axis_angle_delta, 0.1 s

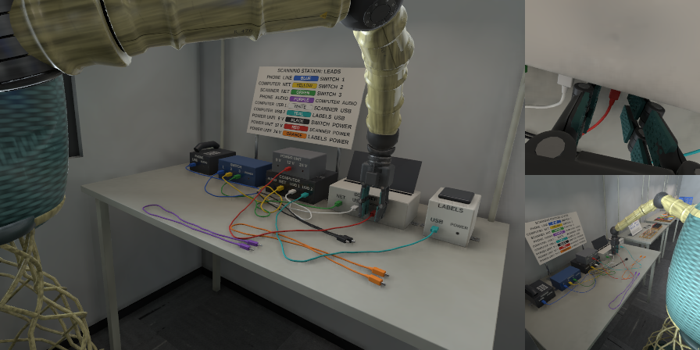R 858 -449 825, 1 1 -100, 6 -100 -1, 36. Base. Camera -68 -806 1188, 73 62 -27, 66 -75 4

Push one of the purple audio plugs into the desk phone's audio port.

position: -0.1 0.0 0.3
base: 0.0 0.0 0.0
